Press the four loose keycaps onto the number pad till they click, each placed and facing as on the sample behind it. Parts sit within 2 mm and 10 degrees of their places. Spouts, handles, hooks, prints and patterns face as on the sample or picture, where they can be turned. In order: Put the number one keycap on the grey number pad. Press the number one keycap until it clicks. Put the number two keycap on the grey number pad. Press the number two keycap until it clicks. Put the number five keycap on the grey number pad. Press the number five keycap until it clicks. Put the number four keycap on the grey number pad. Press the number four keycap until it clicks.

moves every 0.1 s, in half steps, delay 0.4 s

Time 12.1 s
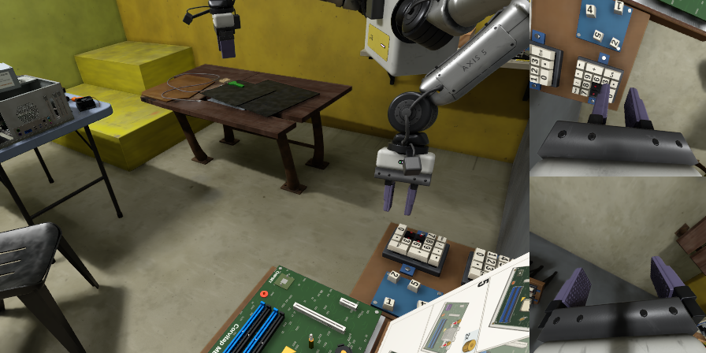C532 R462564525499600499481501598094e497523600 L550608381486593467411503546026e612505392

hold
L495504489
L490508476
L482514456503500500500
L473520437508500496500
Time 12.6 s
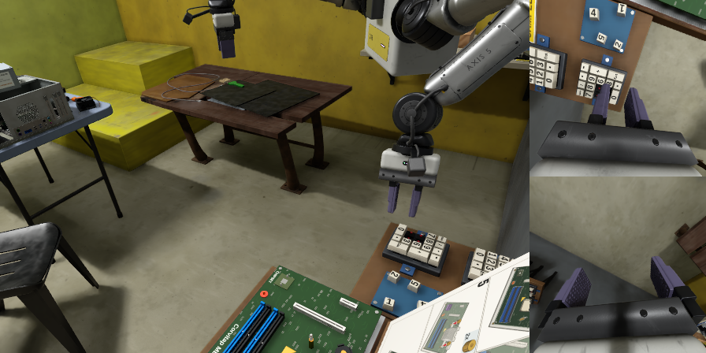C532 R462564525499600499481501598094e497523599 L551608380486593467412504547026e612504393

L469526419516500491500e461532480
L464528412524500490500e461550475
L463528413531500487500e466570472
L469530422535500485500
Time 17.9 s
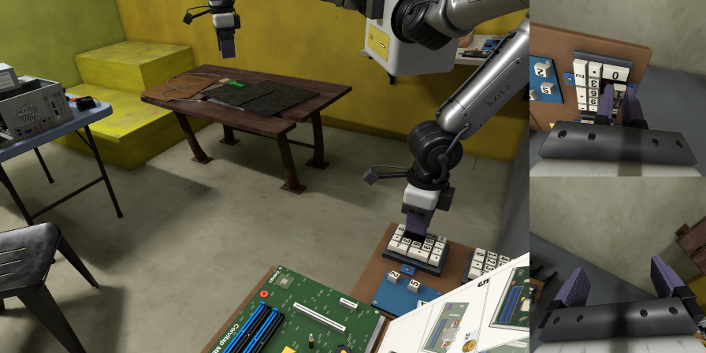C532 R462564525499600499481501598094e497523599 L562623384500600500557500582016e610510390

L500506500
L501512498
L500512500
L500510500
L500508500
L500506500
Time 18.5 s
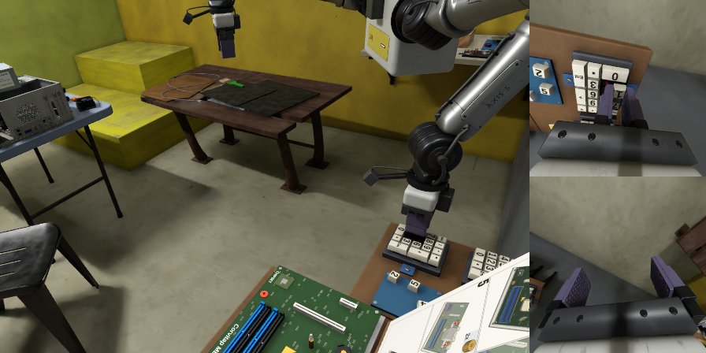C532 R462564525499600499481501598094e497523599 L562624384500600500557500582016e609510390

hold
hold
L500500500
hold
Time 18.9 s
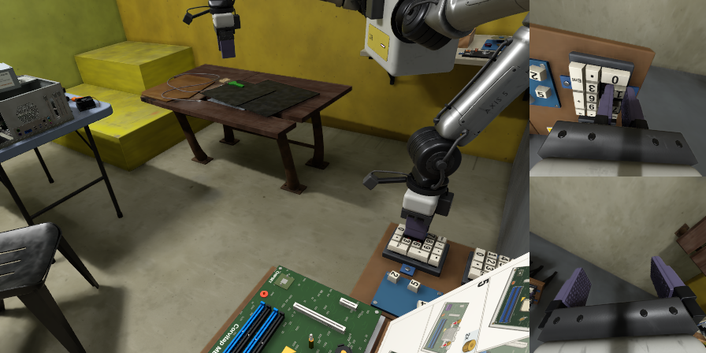C532 R462564525499600499481501598094e497523599 L562626384500600500557500582016e608512389

L500500500500500500510
hold
hold
hold
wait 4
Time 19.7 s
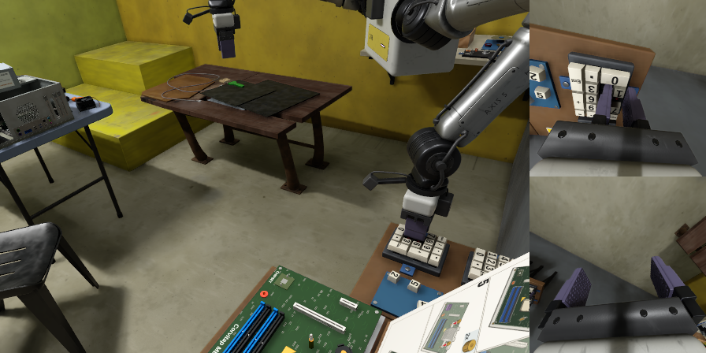C532 R462564525499600499481501598094e497523599 L562626384500600500557500582024e608512389

L500492500
L501484498497500500500
L500480490484500499500e505488506
L495482482466500496500e500494503
L493486478456500496500
L493492478458500497500
L494498484470500498500
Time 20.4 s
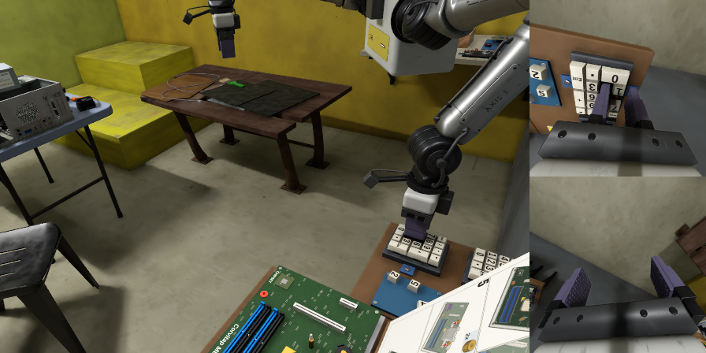C532 R462564525499600499481501598094e497523599 L562624384500600499557501582026e609511389

L496502492484500499500
L500508497
L500512500
L500512500
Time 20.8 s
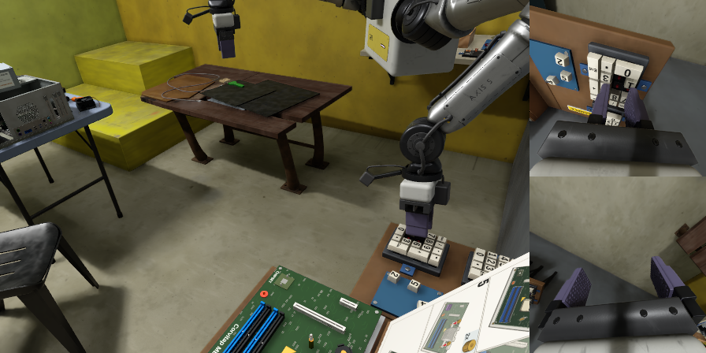C532 R462564525499600499481501598094e497523599 L561621380503596473557521579026e609511389

L500514500
L500514500
hold
hold
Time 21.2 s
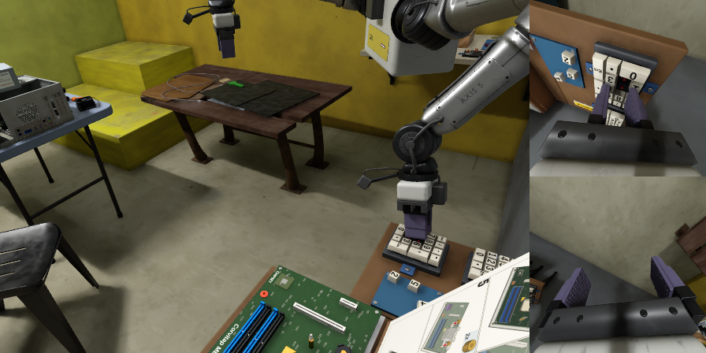C532 R462564525499600499481501598094e497523599 L561622379503594466557526578026e608513388

L500504500
L500496500
L498484496
L492474490500502500500
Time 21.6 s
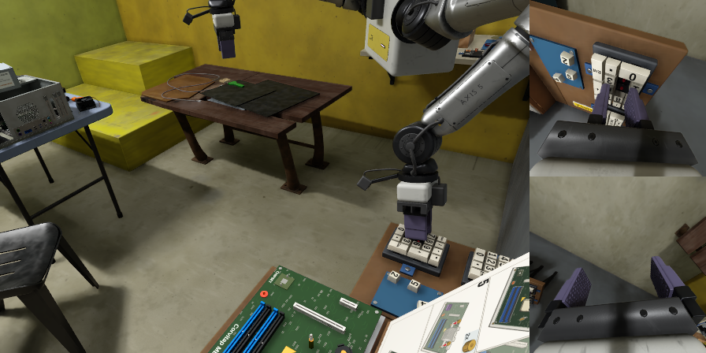C532 R462564525499600499481501598094e497523599 L561623379503594467557525578026e607513388

L480476476506506499500
L466488462514510498500
L450498446526514498500e484514491
L443504435534516500500e483534486
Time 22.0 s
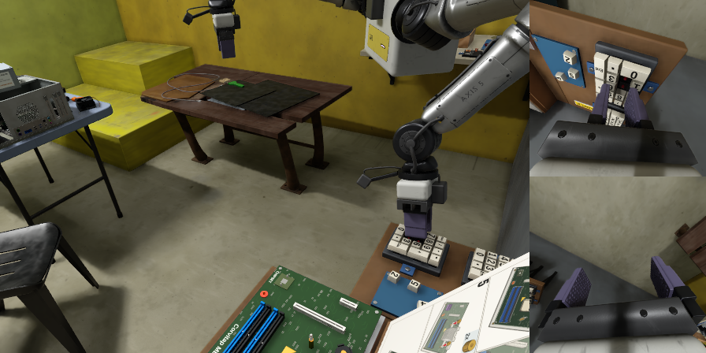C532 R462564525499600499481501598094e497523599 L561620379503594466558526578026e608512389

L445508439536516501500
L453512452532514503500
L469512471522510503500
L483512486512506501500
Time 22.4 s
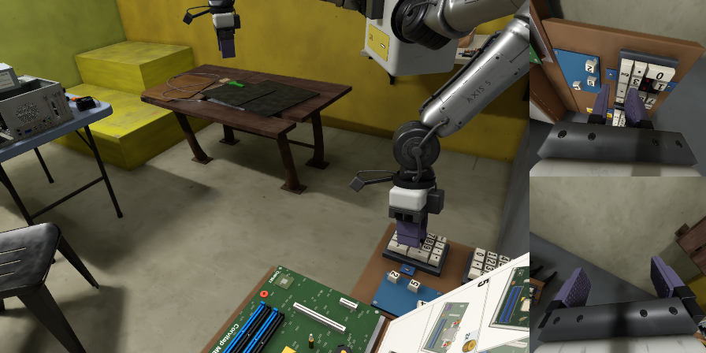C532 R462564525499600499481501598094e497523599 L553618370502598479564515576026e606511389

hold
hold
hold
hold
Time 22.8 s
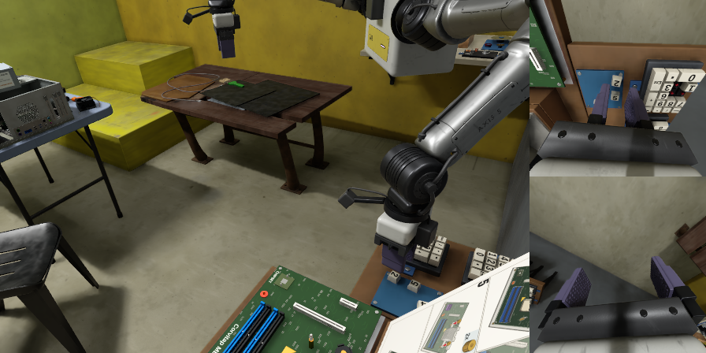C532 R462564525499600499481501598094e497523599 L544621361500600499570501572026e603521385

L501514498
L501528498502502501500
L500536500
L499534502
L500528500
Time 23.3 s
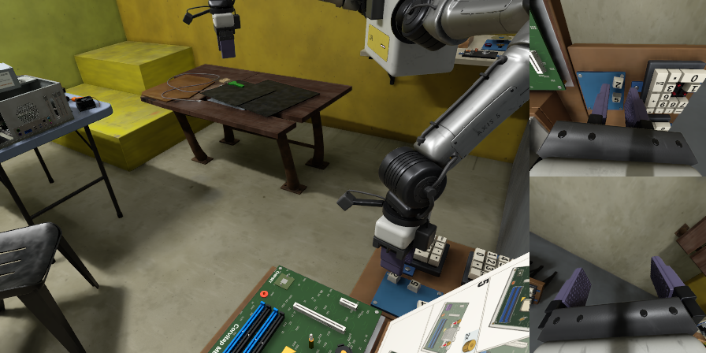C532 R462564525499600499481501598094e497523599 L544621360500600499570500571026e602523385

L500518500
hold
L500502500
hold
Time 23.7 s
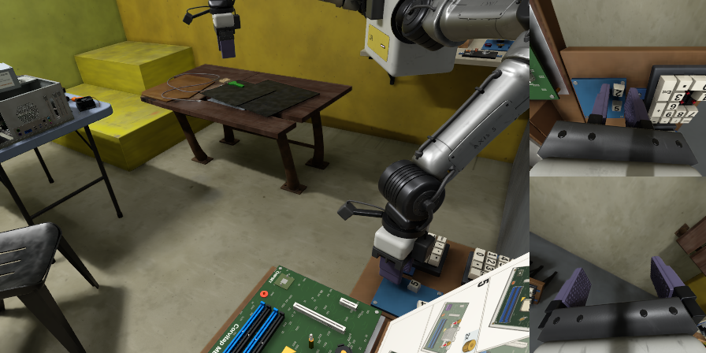C532 R462564525499600499481501598094e497523599 L544628360500600500571500570026e600527384

hold
L500500500500500500488
hold
hold
hold
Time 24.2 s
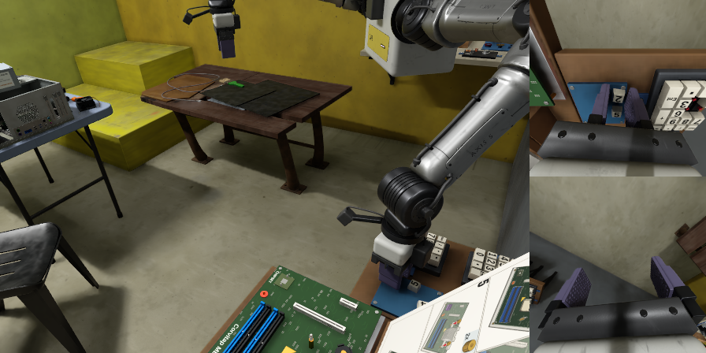C532 R462564525499600499481501598094e497523599 L544630360500600500571500570026e599528383

hold
hold
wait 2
L500500500500500500497
hold
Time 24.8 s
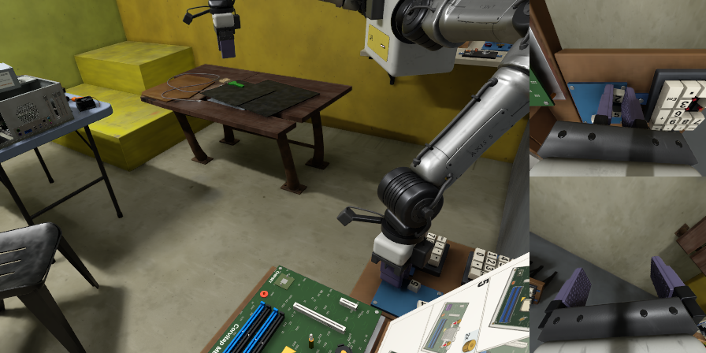C532 R462564525499600499481501598094e497523599 L544630360500600500571500570016e599528383

hold
L500490500
L500480503
L504464505
L509456511500498500500
L519462528500492500500
L531476546500488500500
L543490564500484500500
L549498573500482500500
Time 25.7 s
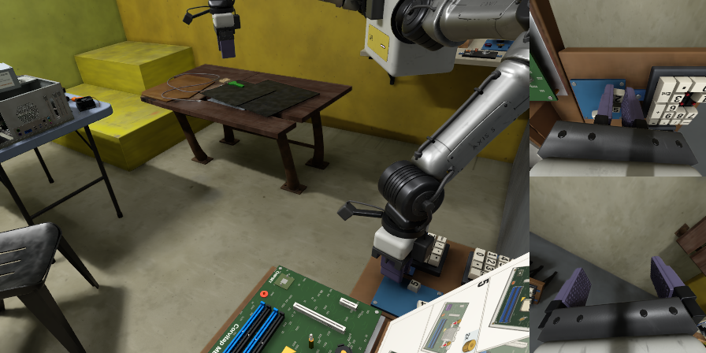C532 R462564525499600499481501598094e497523599 L544626361500600500571500570016e601525384

L543506567500482500500
L534510553501486498500
L521512532501492498500
L510510514
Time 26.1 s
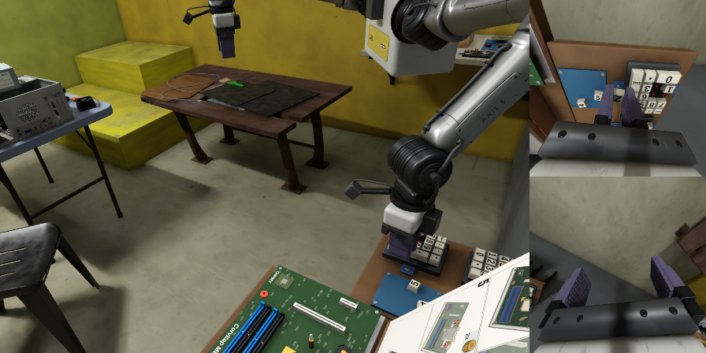C532 R462564525499600499481501598094e497523599 L550620370500600500565501576016e605516387

L504506505
hold
hold
hold
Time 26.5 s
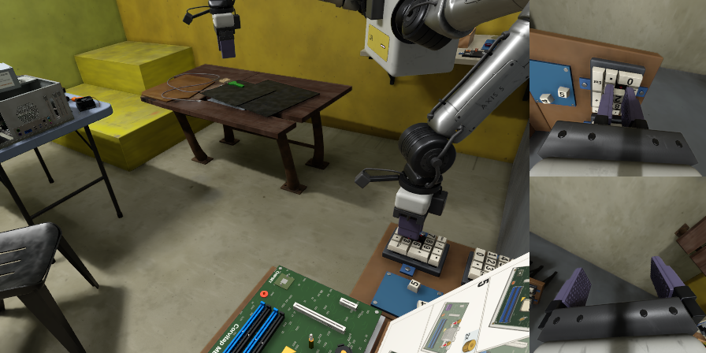C532 R462564525499600499481501598094e497523599 L557622381500600500557500582016e607511389

L498506499
L498510499
L500510500
L500506500
L500504500
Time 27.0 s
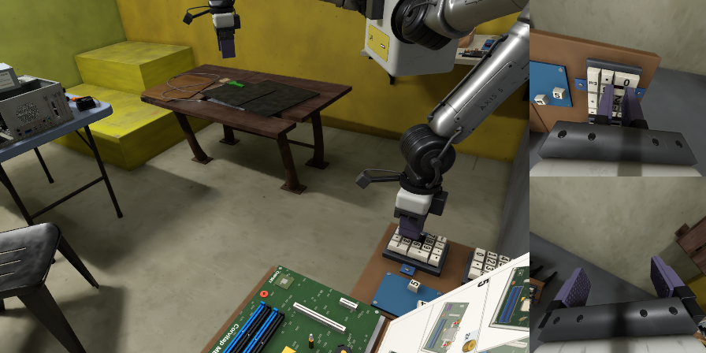C532 R462564525499600499481501598094e497523599 L558623382500600500557500582016e606511389

hold
hold
hold
L500500500500500500510
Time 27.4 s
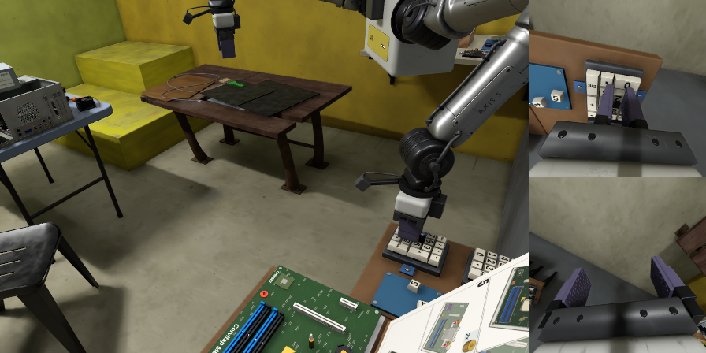C532 R462564525499600499481501598094e497523599 L558624382500600500557500582016e606512388

hold
hold
hold
hold
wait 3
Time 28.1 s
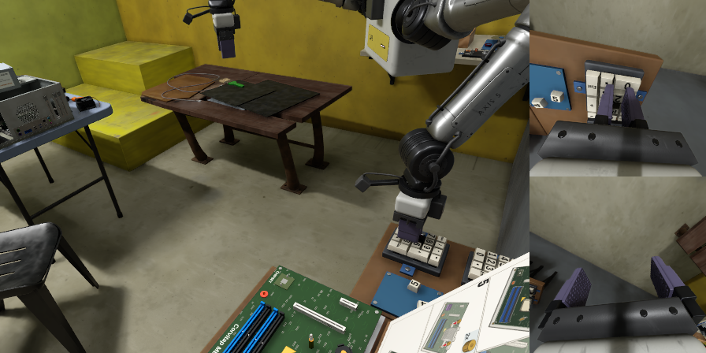C532 R462564525499600499481501598094e497523599 L558625382500600500557500582019e605512388

L501496498497500500500
L502492494493500500500
L502486487481500499500
L502484480471500497500
L500486476461500497500
L500492476459500496500
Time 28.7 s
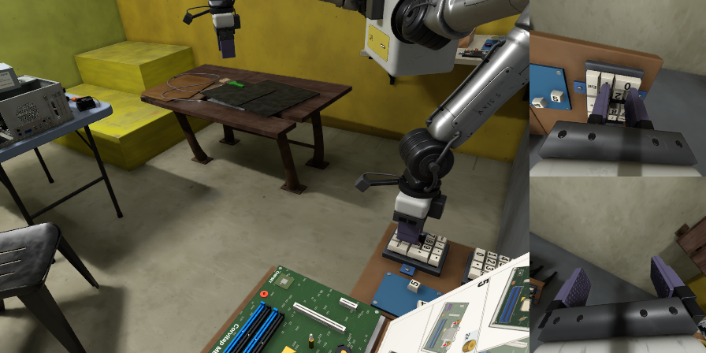C532 R462564525499600499481501598094e497523599 L558624382500600499557501582026e606512388

L500498483470500498500
L500504490484500501500
L501508496494500501500
L501510498
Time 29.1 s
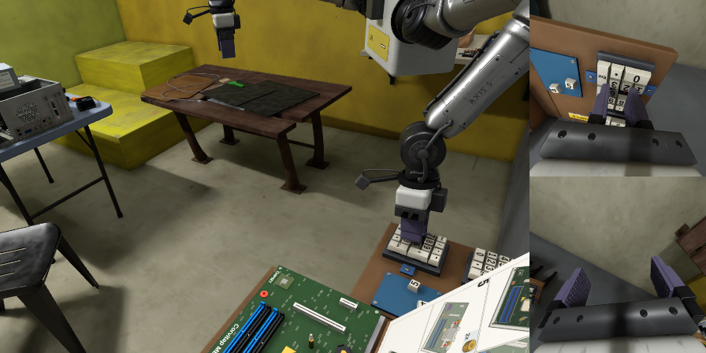C532 R462564525499600499481501598094e497523599 L558621378502598480557515581026e604509389

L500512500
L500514500
L500514500
hold
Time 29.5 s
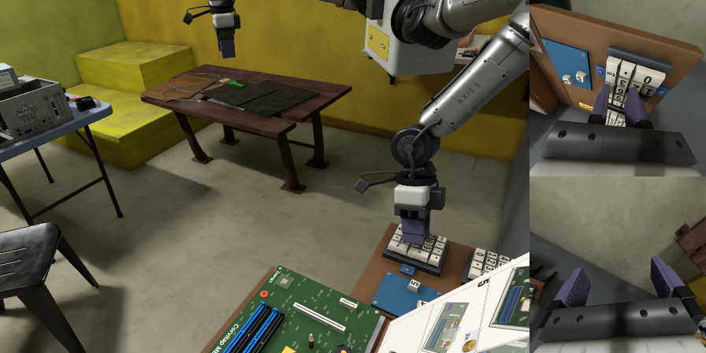C532 R462564525499600499481501598094e497523599 L558622375503594466557527577026e604511388

hold
L500504500
L500496500
L498484496
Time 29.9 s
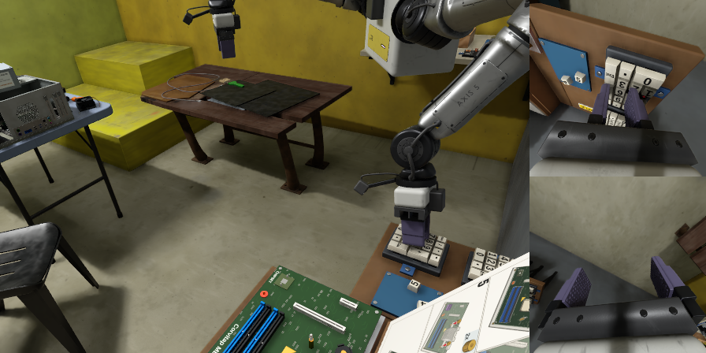C532 R462564525499600499481501598094e497523599 L558623375503594466557526578026e604512388

L496474488501500498500e510484507
L492478473507504497500
L487488459514506498500
L481498443524508500500
L477502432533510501500
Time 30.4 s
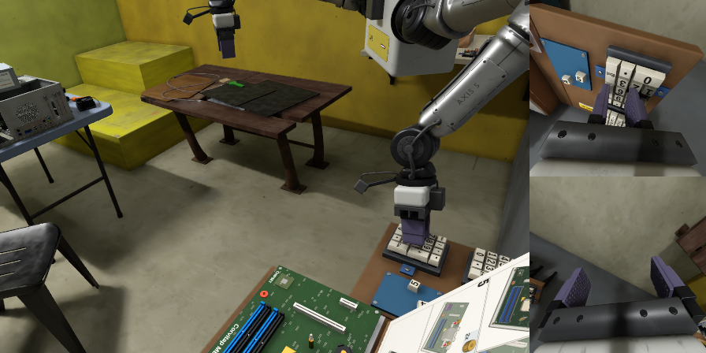C532 R462564525499600499481501598094e497523599 L558621375503594466557526578026e604511389

L475506434535510502500
L479510446532510503500
L484514467522506503500
L491512484513504502500
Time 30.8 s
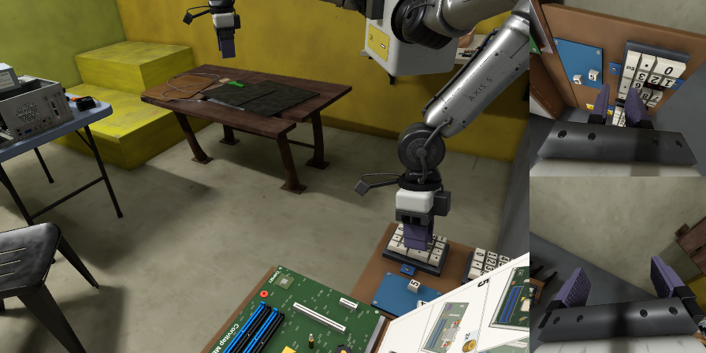C532 R462564525499600499481501598094e497523599 L556618367503597476561517578026e603509389

L497508493
hold
hold
hold
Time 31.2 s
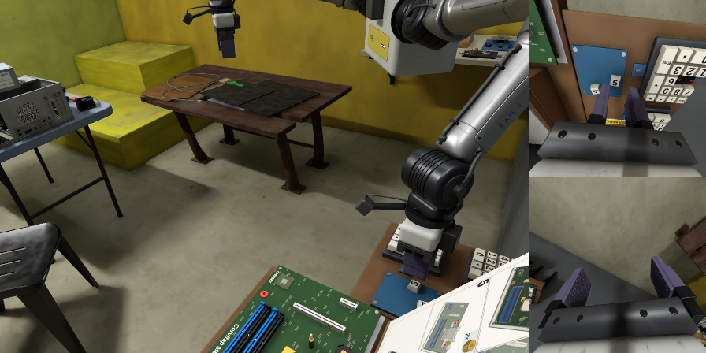C532 R462564525499600499481501598094e497523599 L552620356500600498565502576026e603518386

L500514500
L500526500
L500536500
L500536500
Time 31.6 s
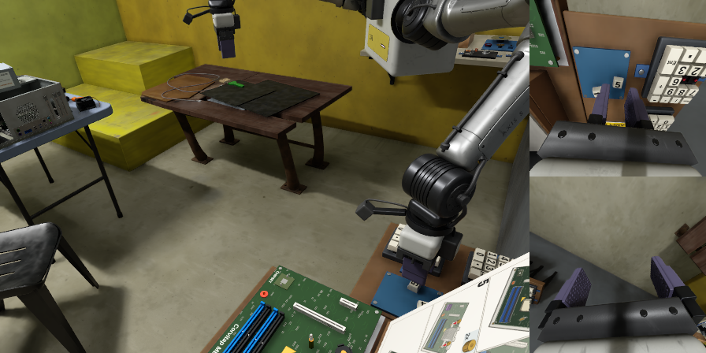C532 R462564525499600499481501598094e497523599 L551621355500600500566500575026e603520386

L500528500
L502516501
L500506500
L500502500
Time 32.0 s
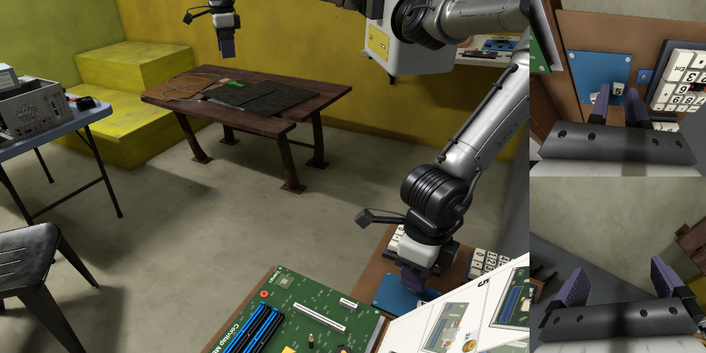C532 R462564525499600499481501598094e497523599 L551627355500600500566500575026e601522385

hold
hold
L500500500500500500488
hold
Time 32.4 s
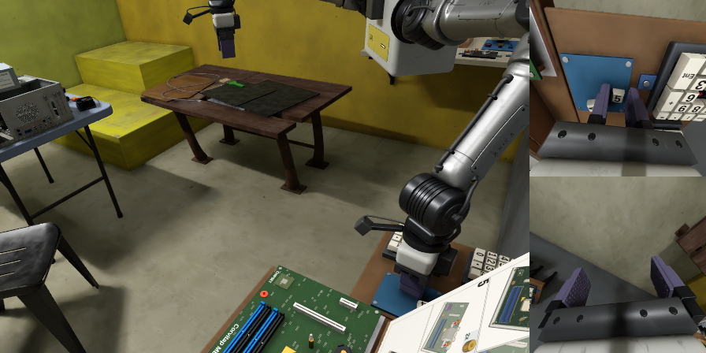C532 R462564525499600499481501598094e497523599 L551630355500600500566500575026e600525384

hold
hold
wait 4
L500492500500500500497
L500480500
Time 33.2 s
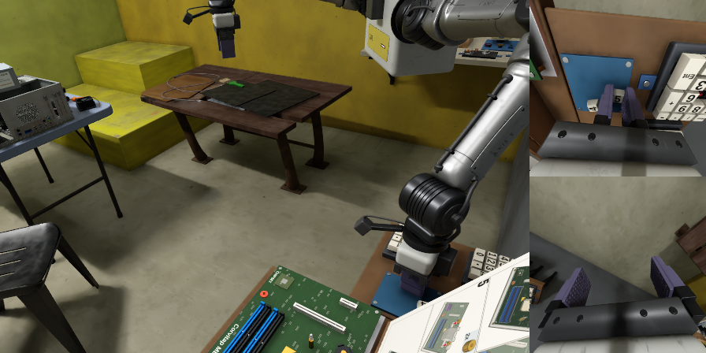C532 R462564525499600499481501598094e497523599 L551630355500600500566500575017e600525384

L500464500500496500500
L502454501500488500500
L503462507500474500500
L505476511500458500500
L507490517500440500500
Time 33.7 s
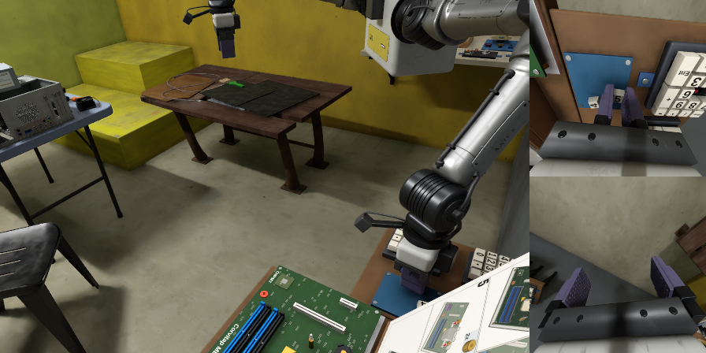C532 R462564525499600499481501598094e497523599 L551627355500600500565500576016e601524384

L509496519500428500500
L510500521502424501500
L508500520502422501500
L508500520500422500500
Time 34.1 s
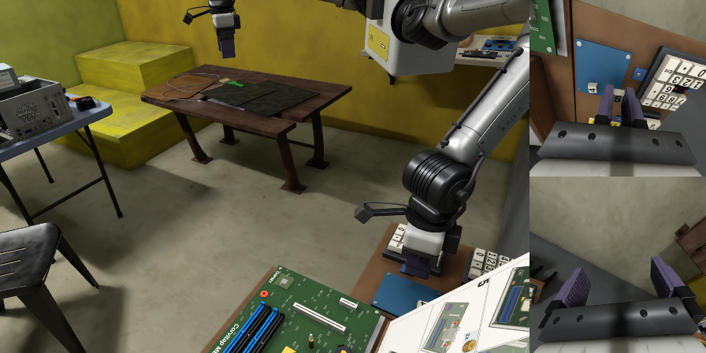C532 R462564525499600499481501598094e497523599 L552620356500600499546501589016e603518386

L508500520500422500500
L510500521500422500500
L510500521500422500500
L510500521501420498500
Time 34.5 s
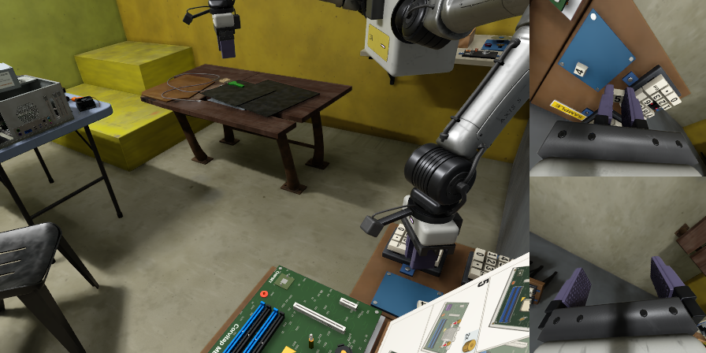C532 R462564525499600499481501598094e497523599 L554620361500600500492500600016e602514387

L509500519502420501500
L508500520500422500500
L510500521500422500500
L508500520500422500500e469476510
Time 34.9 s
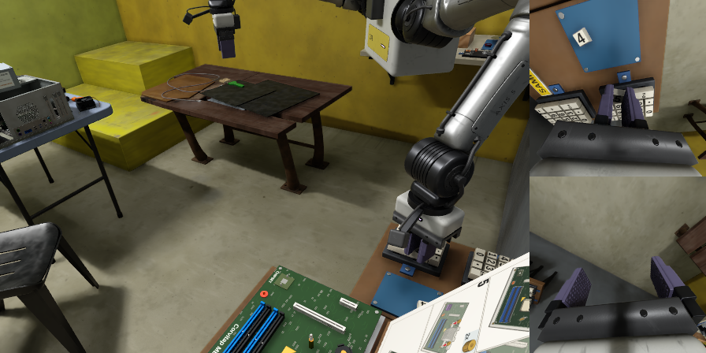C532 R462564525499600499481501598094e497523599 L556620365500600499440501580016e599509389

L509500519500420500500e463476511
L510500521500420500500e463478511
L510500521500422500500e465480512
L510500521502422501500e462482512
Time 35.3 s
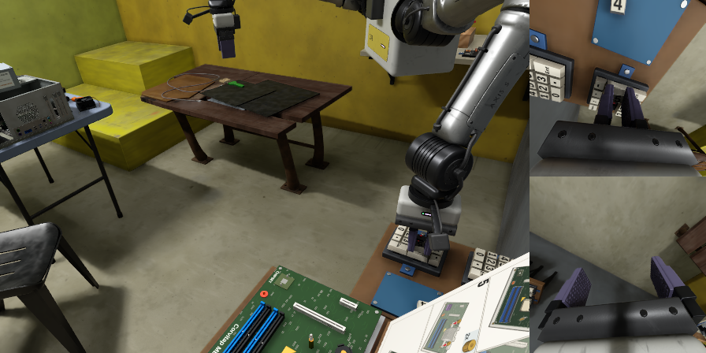C532 R462564525499600499481501598094e497523599 L557620369500600500406500534016e595505390

L508500520502422501500e462482512
L508500520500424500500e465486512
L507502517500426500500e465488512
L507506517500438500500e470496508
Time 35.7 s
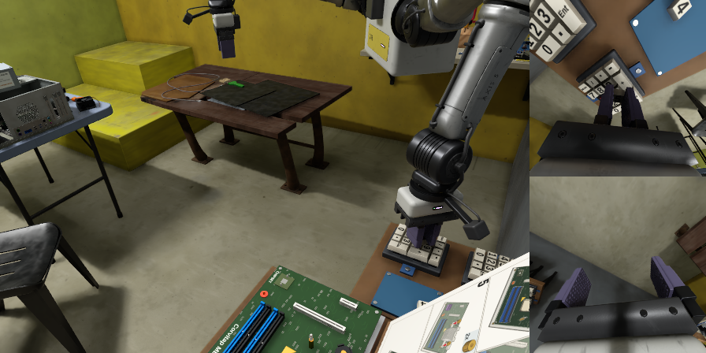C532 R462564525499600499481501598094e497523599 L559620374500600500403500478016e587500393

L506510512500452500500
L504512508500472500500
L502510504500486500500
hold
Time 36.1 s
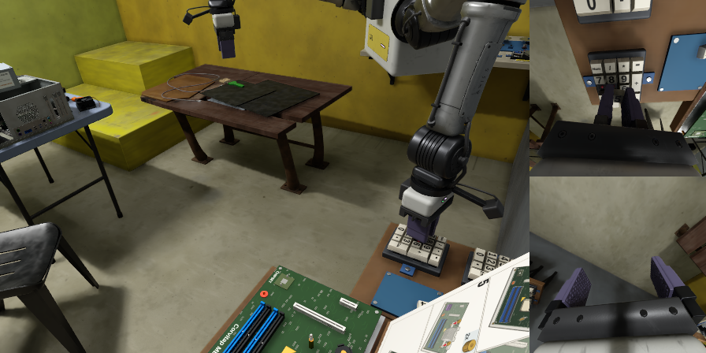C532 R462564525499600499481501598094e497523599 L561620378500600500429500430016e579497395

hold
L500500500500500500500
hold
L500502500
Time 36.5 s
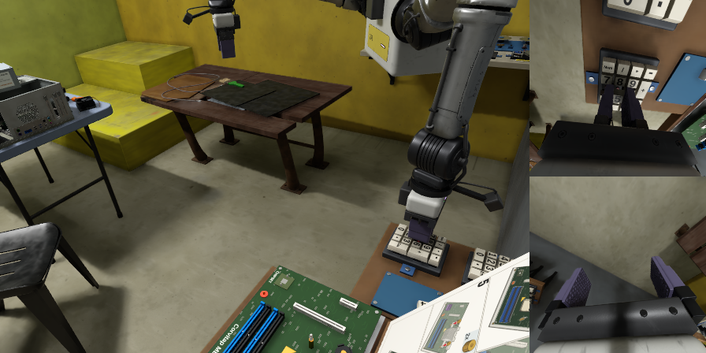C532 R462564525499600499481501598094e497523599 L562623379500600500443500418016e576497395

L498506499
L498510499
L500508500
L500506500
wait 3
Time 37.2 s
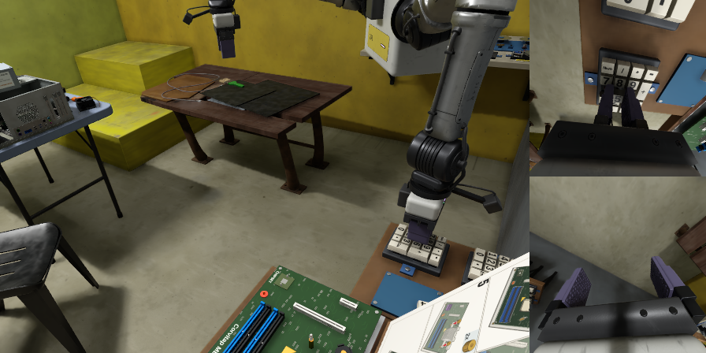C532 R462564525499600499481501598094e497523599 L561624379500600500443500418016e575498395

L502500501500500500510
hold
hold
hold
hold
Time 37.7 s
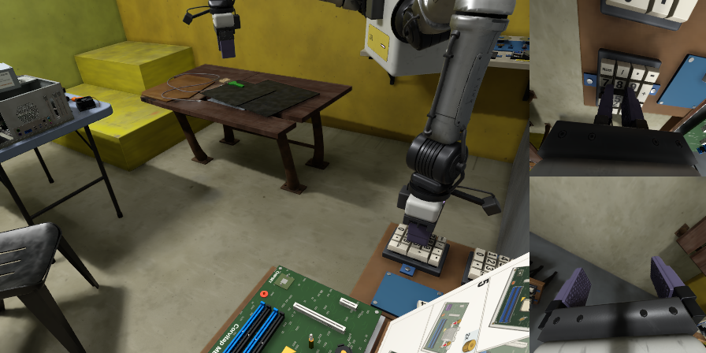C532 R462564525499600499481501598094e497523599 L561625379500600500443500418016e575499395

hold
hold
hold
L501496498498500499500
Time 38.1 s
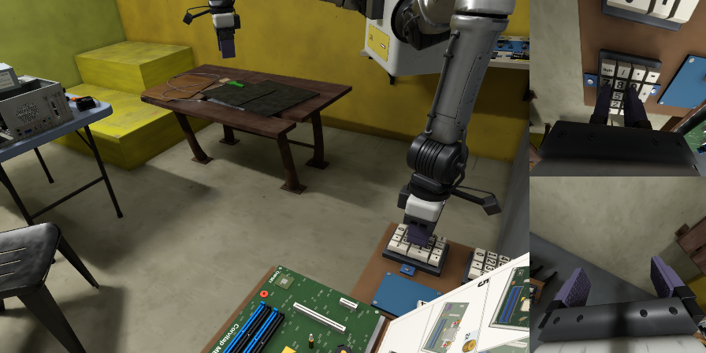C532 R462564525499600499481501598094e497523599 L562625379500600500443500418026e575499395

L502492494493500500500
L500486486481500499500
L500484478470500498500
L500486476462500495500
L500492476461500497500
L500500483471500497500
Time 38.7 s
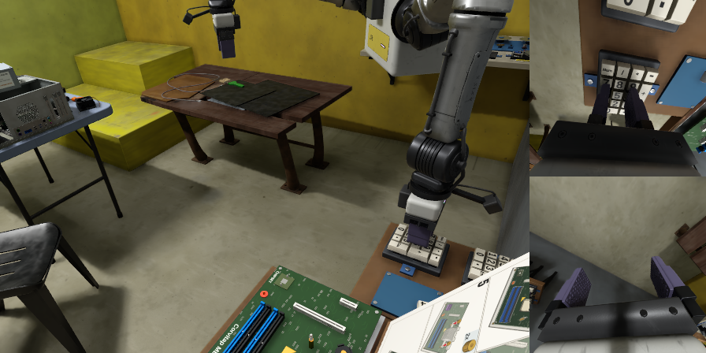C532 R462564525499600499481501598094e497523599 L562624379500600498443498418026e573498395

L501504491484500499500
L502508497
L501510498
L501512498
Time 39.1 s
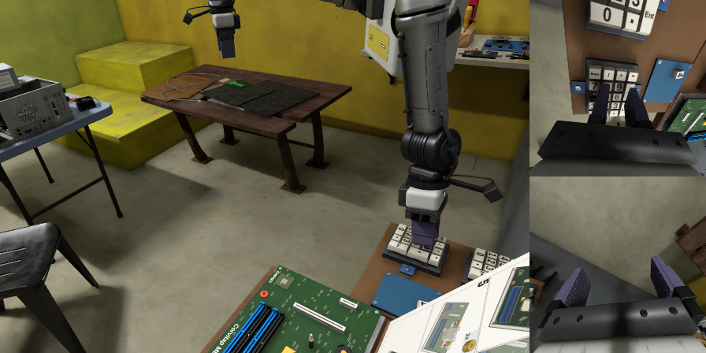C532 R462564525499600499481501598094e497523599 L562621374502596473443479421026e547499406

L500514500
L500514500
hold
hold
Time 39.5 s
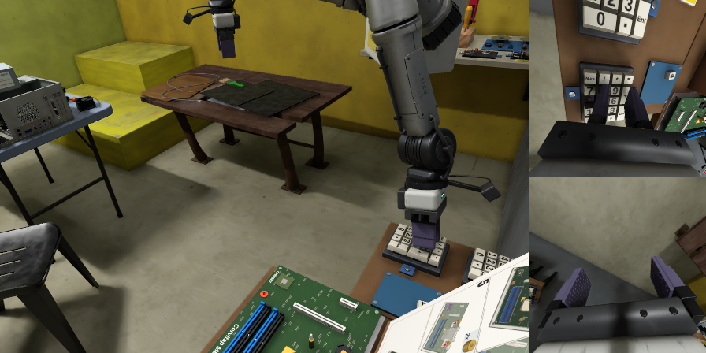C532 R462564525499600499481501598094e497523599 L562622373503594466443474422026e539503409

L501504498
L501496498
L501484496497502498500
L497472490498508496500
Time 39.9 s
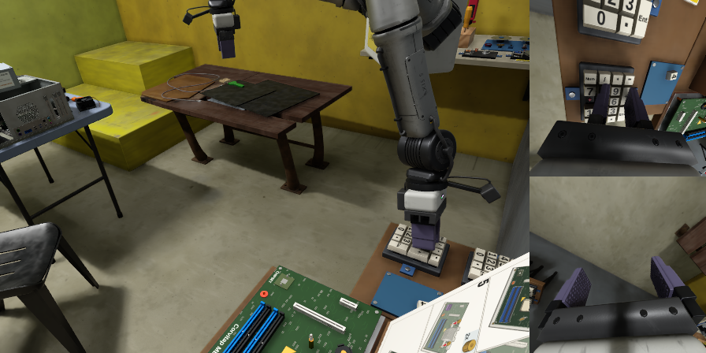C532 R462564525499600499481501598094e497523599 L562623373503594467443475422026e539503409

L490476479500524493500
L487488466500540486500
L484496452502556480500
L479498443503568475500
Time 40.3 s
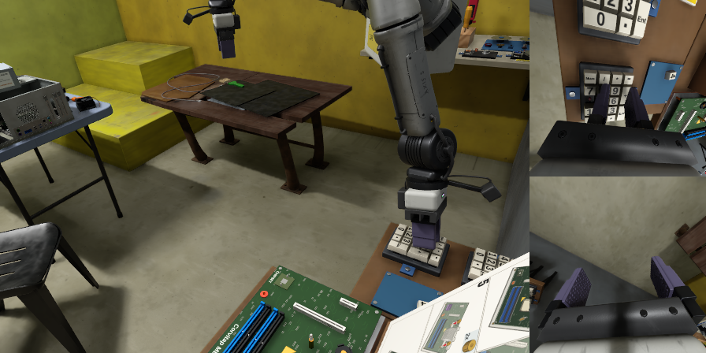C532 R462564525499600499481501598094e497523599 L562621372504594467442475423026e540502409

L480500442506568477500
L481500447511562481500
L483500454513554485500e643494432
L488500462515546489500e646512438
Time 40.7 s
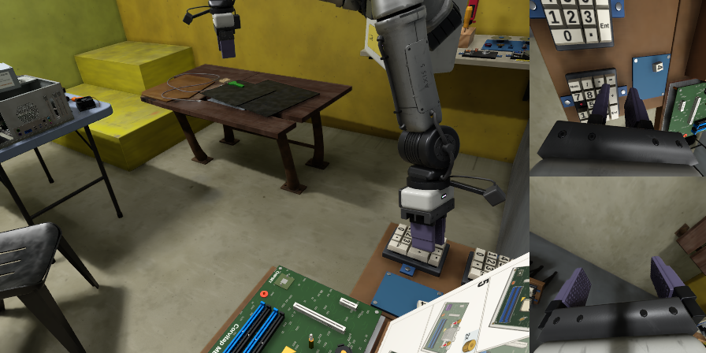C532 R462564525499600499481501598094e497523599 L560618366503594466421482441026e542499409

L490502473517538493500e622526451
L488502479519534494500e591534464
L487502476516534494500e568538472
L488506472519540497500e564552471
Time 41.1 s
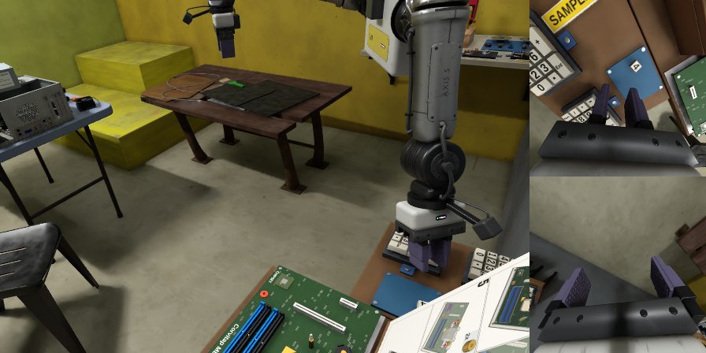C532 R462564525499600498481501598094e497523600 L556618355503596472402497482026e562498399

L487510469526546498500
L487512474524540500500
L490514483516526499500
L496510492506514499500
